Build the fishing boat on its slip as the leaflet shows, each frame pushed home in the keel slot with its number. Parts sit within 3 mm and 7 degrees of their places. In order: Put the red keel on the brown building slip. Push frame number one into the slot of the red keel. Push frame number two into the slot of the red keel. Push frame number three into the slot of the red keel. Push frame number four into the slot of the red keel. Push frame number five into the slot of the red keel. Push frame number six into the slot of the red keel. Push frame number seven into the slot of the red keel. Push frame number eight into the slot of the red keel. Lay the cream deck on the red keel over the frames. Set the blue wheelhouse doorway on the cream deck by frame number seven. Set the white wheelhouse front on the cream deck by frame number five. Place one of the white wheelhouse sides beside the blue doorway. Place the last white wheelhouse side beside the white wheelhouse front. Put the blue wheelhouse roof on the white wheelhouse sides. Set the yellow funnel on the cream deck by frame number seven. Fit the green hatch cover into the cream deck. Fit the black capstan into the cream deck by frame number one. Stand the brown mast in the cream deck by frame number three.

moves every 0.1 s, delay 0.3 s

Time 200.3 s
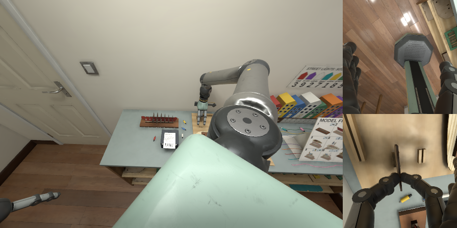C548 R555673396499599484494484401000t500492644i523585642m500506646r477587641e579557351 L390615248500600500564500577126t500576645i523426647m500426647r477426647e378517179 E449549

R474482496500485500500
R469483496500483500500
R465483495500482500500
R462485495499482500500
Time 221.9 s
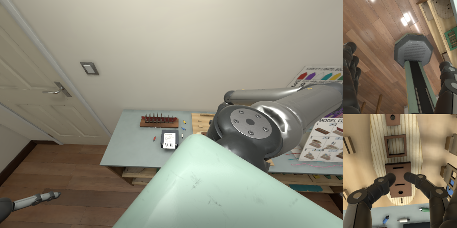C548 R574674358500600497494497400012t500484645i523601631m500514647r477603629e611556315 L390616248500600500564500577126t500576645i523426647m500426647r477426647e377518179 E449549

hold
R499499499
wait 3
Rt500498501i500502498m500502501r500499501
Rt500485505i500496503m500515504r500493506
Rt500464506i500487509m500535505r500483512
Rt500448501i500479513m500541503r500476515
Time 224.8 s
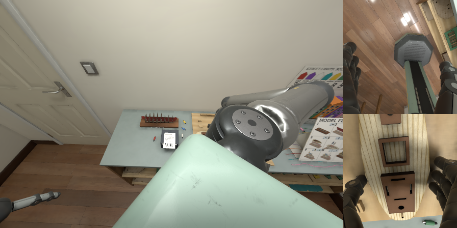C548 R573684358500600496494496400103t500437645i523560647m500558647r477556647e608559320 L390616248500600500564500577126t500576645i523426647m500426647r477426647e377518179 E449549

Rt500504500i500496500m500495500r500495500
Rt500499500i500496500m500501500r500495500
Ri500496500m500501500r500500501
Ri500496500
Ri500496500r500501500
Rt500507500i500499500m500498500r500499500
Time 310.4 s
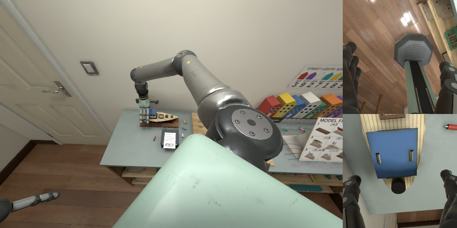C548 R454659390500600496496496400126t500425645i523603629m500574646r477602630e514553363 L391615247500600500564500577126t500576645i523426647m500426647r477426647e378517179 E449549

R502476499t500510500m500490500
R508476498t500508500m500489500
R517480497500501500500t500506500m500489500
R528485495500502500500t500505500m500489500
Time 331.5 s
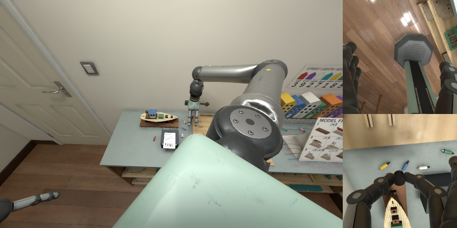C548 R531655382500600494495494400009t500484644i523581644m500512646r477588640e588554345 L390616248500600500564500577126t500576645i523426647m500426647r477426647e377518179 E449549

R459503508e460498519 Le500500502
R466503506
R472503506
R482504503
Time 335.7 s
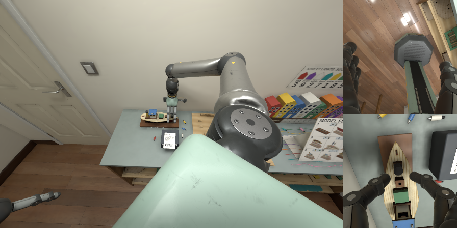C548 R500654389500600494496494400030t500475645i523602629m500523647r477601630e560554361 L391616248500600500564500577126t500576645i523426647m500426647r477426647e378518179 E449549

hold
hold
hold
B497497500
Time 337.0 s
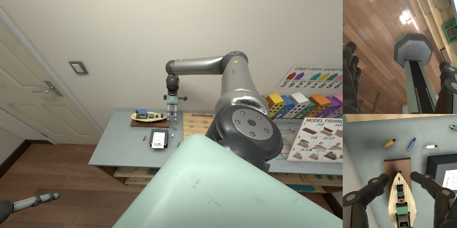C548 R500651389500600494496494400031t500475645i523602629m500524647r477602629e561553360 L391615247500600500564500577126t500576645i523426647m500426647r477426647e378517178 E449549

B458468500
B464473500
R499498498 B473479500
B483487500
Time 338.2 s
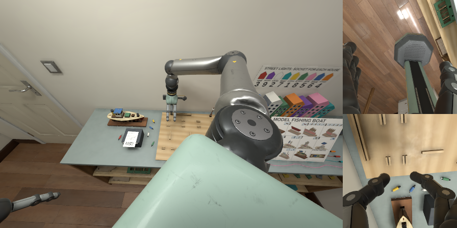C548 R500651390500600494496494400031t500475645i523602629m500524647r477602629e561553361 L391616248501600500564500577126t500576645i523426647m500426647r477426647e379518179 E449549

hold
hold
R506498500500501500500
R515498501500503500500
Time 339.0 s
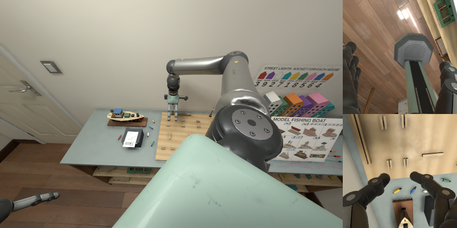C548 R502651390500600493495493400031t500475645i523602629m500524647r477602629e563553360 L391616248501600500564500577126t500576645i523426647m500426647r477426647e378518179 E449549

R548498509501512500500
R551498509500513500500
R553499509500513500500
R553499509500513500500
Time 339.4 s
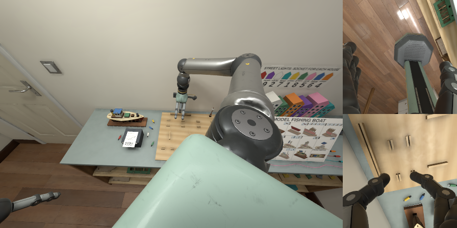C548 R518650394499600494481494402031t500475645i523602629m500524647r477602629e573553355 L390616248500600500564500577126t500576645i523426647m500426647r477426647e378518179 E449549

R553500510500514500500
R552501511500514499500
R551502511500513499500
R550504510501512500500
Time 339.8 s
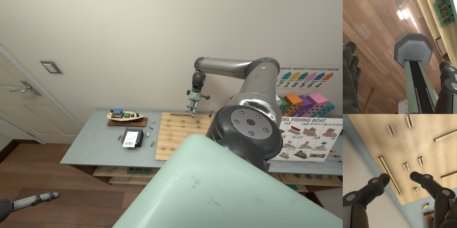C548 R538650398498600494465494407031t500475645i523602629m500524647r477602629e585554348 L390616248500600500564500577126t500576645i523426647m500426647r477426647e377518179 E449549

R547505509501511500500
R542506509501510499500e500504498
R535507508500509499500
R528507507500507500500
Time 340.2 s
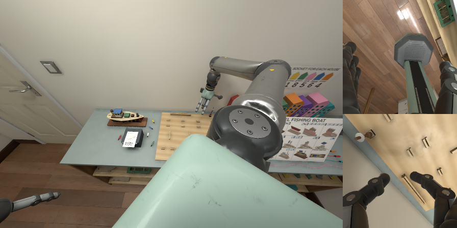C548 R561651403497600494446493416031t500475645i523602629m500524647r477602629e590554343 L390616248500600500564500577126t500576645i523426647m500426647r477426647e377518179 E449549

R519506504501505500500
R511505502501503499500
R505502500
hold
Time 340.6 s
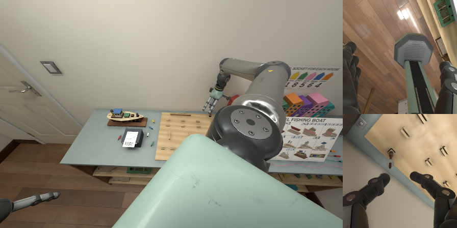C548 R579655408496600494434493425031t500475645i523602629m500524647r477602629e589555343 L390616248500600500564500577126t500576645i523426647m500426647r477426647e377518179 E449549

hold
R500510498
R500522498
R500529499500501500500
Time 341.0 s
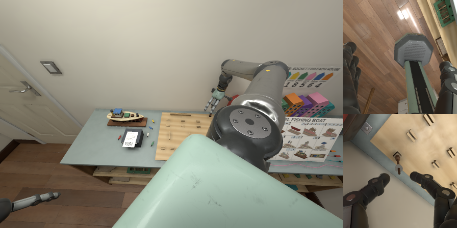C548 R582657409497600495432494427031t500475645i523602629m500524647r477602629e589555344 L390616248500600500564500577126t500576645i523426647m500426647r477426647e377518179 E449549

R500531499t500501500m500498500
R500531499t500505500m500494500
R500528499
R500522498m500494500
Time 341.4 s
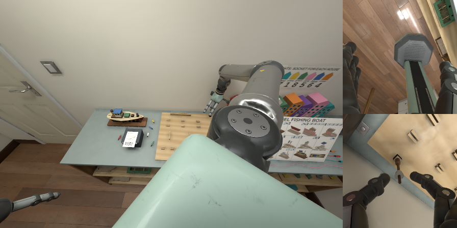C548 R582665409497600495431494428031t500475645i523602629m500524647r477602629e586556347 L390616248500600500564500577126t500576645i523426647m500426647r477426647e377518179 E449549

R500514498t500504500m500494500
R501506499t500504500m500494500
Rt500504500m500494499
Rt500504500m500494499
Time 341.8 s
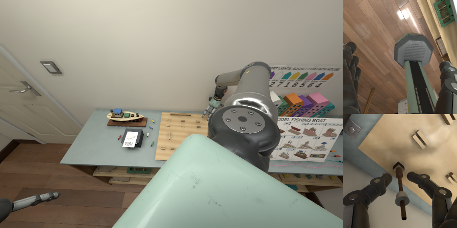C548 R582678408497600494431494428022t500479645i523602629m500519647r477602629e580559351 L390616247500600500564500577126t500576645i523426647m500426647r477426647e377518179 E449549

Rt500504500m500495500
Rt500504500m500495500
Rt500502499m500497498
Rt500506497i500496503m500489494r500497503
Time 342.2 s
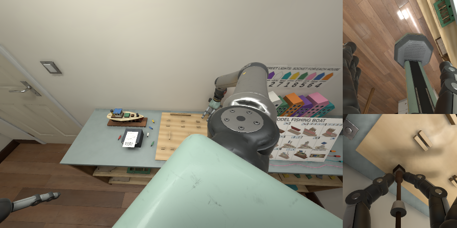C548 R582680408496600495431494428011t500483645i523602629m500512646r477602629e579559351 L390616248500600500564500577126t500576645i523426647m500426647r477426647e377518179 E449549

Rt500510495i500494505m500483491r500495504
R500498498t500511495i500494505m500482491r500494505
R500493499t500511496i500494505r500494505
R500488499i500494505r500494505
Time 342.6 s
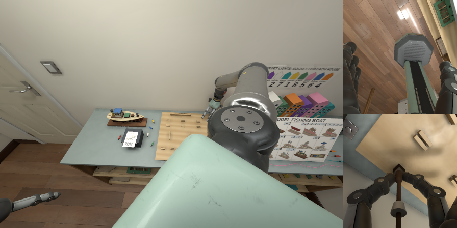C548 R582680408496600495431494428008t500484645i523602629m500511647r477602629e579559351 L390616248500600500564500577126t500576645i523426647m500426647r477426647e377518179 E449549

R500482498i500493505r500493505
R499477497i500493504r500493504
R490476496500498500500i500493504r500493504
R479477494500497500500i500493504r500493504
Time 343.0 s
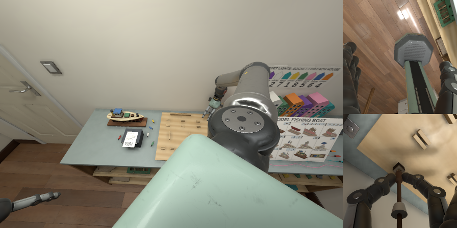C548 R582678408496600495431494428006t500485644i523594636m500510646r477595635e580559350 L390616248500600500564500577126t500576645i523426647m500426647r477426647e377518179 E449549

R467478492500497500500i500493504r500493504
R460479492500496500500i500493504r500493504
R453480492500495500500r500493503
R450482492500494500500
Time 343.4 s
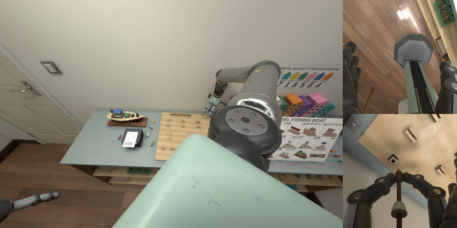C548 R577668407497600496433494426006t500486644i523586641m500510646r477587641e585556347 L390616248500600500564500577126t500576645i523426647m500426647r477426647e377518179 E449549

R449484492500493500500
R448486492499493500500
R447488493499493501500
R447489494500492501500
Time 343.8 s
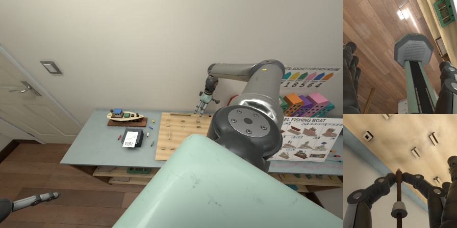C548 R561661405497600496437495422006t500486644i523580645m500510646r477579644e586555346 L390616248500600500564500577126t500576645i523426647m500426647r477426647e377518179 E449549

R447489493500492500500
R447490493500492500500
R447491494500491500500
R447492494500491500500
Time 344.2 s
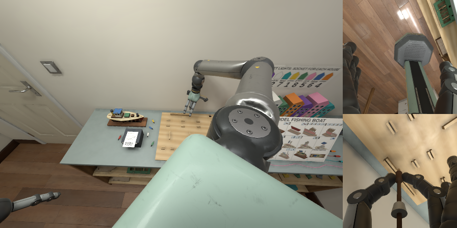C548 R538655402497600495446494416006t500486644i523579645m500510646r477577645e579554351 L390616248500600500564500577126t500576645i523426647m500426647r477426647e377518179 E449549

R446492494500492500500
R447493494500492500500e459496513
R447493493500492501500e457495514
R446492494500492501500e454492511
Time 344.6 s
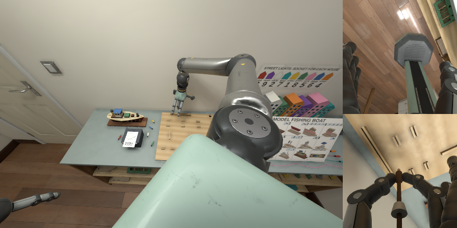C548 R511651400498600495459494409006t500486644i523579645m500510646r477577645e566554358 L390616248500600500564500577126t500576645i523426647m500426647r477426647e378518179 E449549

R447494493500492500500e450490508
R446493494500492500500e447489506
R448493495500493500500
R450493495501494500500
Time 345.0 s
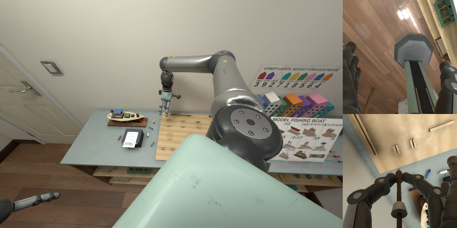C548 R491650398498600494469494405006t500486644i523579645m500510646r477577645e548553364 L390616248500600500564500577126t500576645i523426647m500426647r477426647e378518179 E449549

R456495494501495500500
R463495495500496501500
R474496496
R485497498500499500500
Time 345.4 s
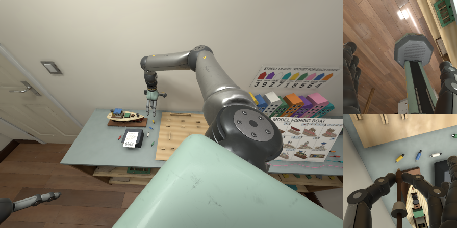C548 R465647396499600494481494402006t500486644i523579645m500510646r477577645e526550365 L391616247500600500564500577126t500576645i523426647m500426647r477426647e378518179 E449549

R493499498501499500500
R499499499
hold
hold
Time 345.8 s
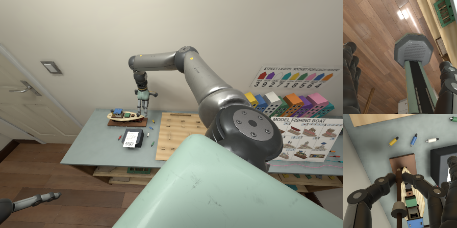C548 R453646394499600493485493401006t500486644i523579645m500510646r477577645e514550363 L391616247500600500564500577126t500576645i523426647m500426647r477426647e378518179 E449549

hold
hold
hold
R502500499
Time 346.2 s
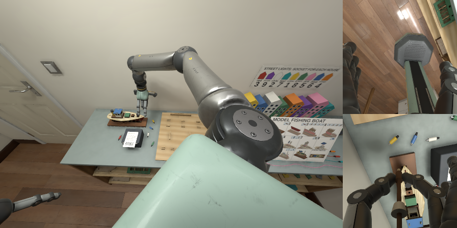C548 R452646394499600494486494401006t500486644i523579645m500510646r477577645e514550363 L391616247500600500564500577126t500576645i523426647m500426647r477426647e378518179 E449549

hold
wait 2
B503503500
B513510500
B524518499
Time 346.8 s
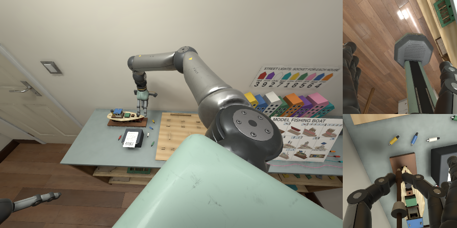C548 R453646395499600494486494401006t500486644i523579645m500510646r477577645e514550363 L391616247500600500564500577126t500576645i523426647m500426647r477426647e378518179 E449549

R495500498 B529522499
B525519500
B515511500
hold
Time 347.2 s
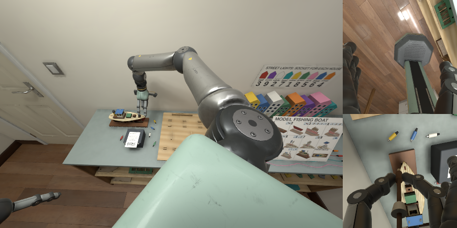C548 R451646395498600494486494401006t500486644i523579645m500510646r477577645e511550363 L389615248500600500564500577126t500576645i523426647m500426647r477426647e375518179 E449549

hold
hold
hold
hold
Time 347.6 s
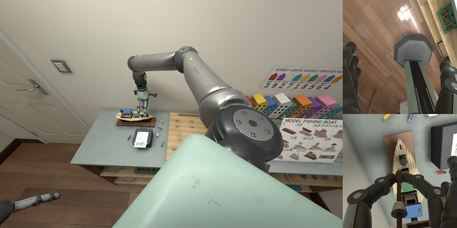C548 R455646394500600494486495401006t500486644i523579645m500510646r477577645e519549363 L393617247502600500564499577126t500576645i523426647m500426647r477426647e382517178 E449549

hold
hold
hold
hold
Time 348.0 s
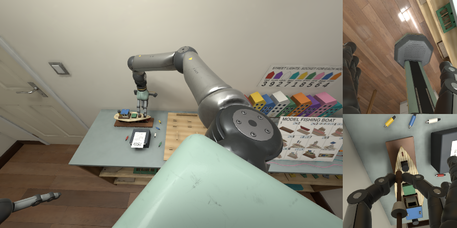C548 R452646395499600494486494401006t500486644i523579645m500510646r477577645e513550363 L390616248500600500564500577126t500576645i523426647m500426647r477426647e377518179 E449549

R498502498500499500500
R490507497500498500500
R483511495500497500500
R481512494500496500500
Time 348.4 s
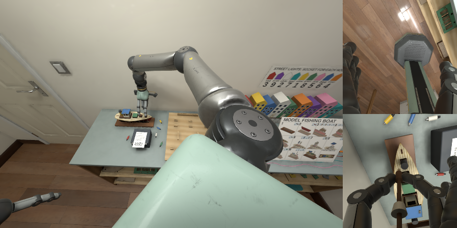C548 R453646394499600494486494401006t500486644i523579645m500510646r477577645e515550363 L391616247500600500564500577126t500576645i523426647m500426647r477426647e378518179 E449549

R481512494500495500500
R483511494500495500500
R488508495500496500500
R493505497
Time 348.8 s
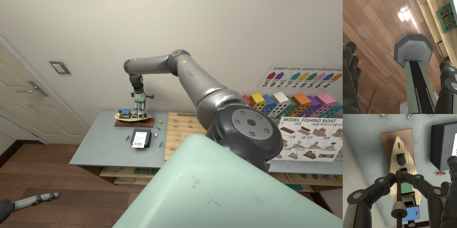C548 R446651393500600494490494401006t500486644i523579645m500510646r477577645e507552361 L391616247501600500564500577126t500576645i523426647m500426647r477426647e378518179 E449549

R497503498
hold
hold
R501498499
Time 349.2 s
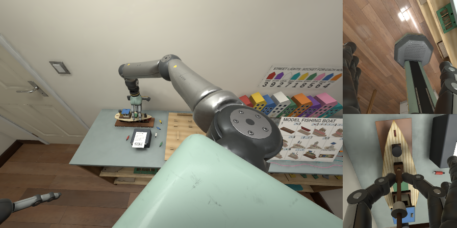C548 R440655391500600494496494400006t500486644i523579645m500510646r477577645e499555359 L391616247500600500564500577126t500576645i523426647m500426647r477426647e378518179 E449549

R501499499
R501502498503499502500
R500505497505499503500
R500504498
R500503498
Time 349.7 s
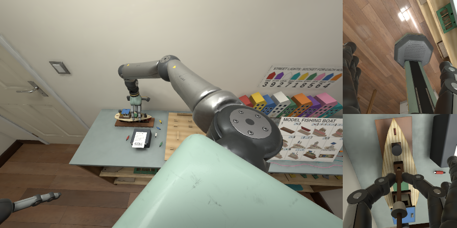C548 R440655391500600494495494400006t500486644i523579645m500510646r477577645e499556358 L391616247500600500564500577126t500576645i523426647m500426647r477426647e378518179 E449549

R501503499
R501504499
hold
hold
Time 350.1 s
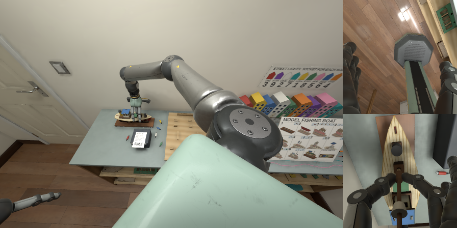C548 R439657391498600498496498400006t500486644i523579645m500510646r477577645e502556360 L391616247500600500564500577126t500576645i523426647m500426647r477426647e378518179 E449549

hold
hold
hold
R501500499
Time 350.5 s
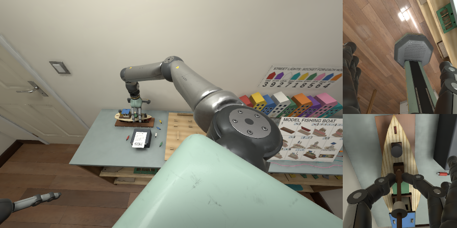C548 R440659391498600498496498400006t500486644i523579645m500510646r477577645e502557359 L391616247501600500564500577126t500576645i523426647m500426647r477426647e378518179 E449549

R501505499
R501509498t500508497m500487495
Rt500503499m500495498
Rt500499500m500501500
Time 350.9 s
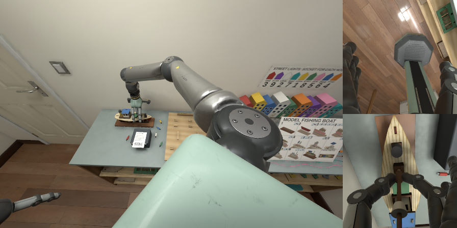C548 R440659391498600498496498400006t500486644i523579645m500510646r477577645e502557360 L391616247500600500564500577126t500576645i523426647m500426647r477426647e378518179 E449549

hold
Rt500499500
Rt500499500m500500499
Rt500497500i500502499m500503500r500502499
